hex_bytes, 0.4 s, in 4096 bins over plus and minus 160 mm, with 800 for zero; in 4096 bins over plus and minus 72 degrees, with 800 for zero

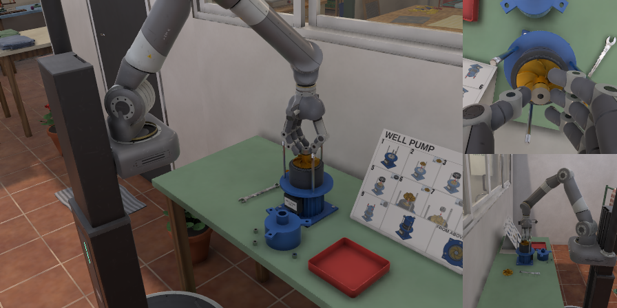R 182 655 1305, 0 100 0, -78 0 63, 23, tips 0 -23 175, 30 19 177, 0 23 178, -30 19 177. Camera 891, -4 45 89, 100 8 0

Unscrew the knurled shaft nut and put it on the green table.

8007FF8068018017C7F298007EC80A800800800800800800800800800
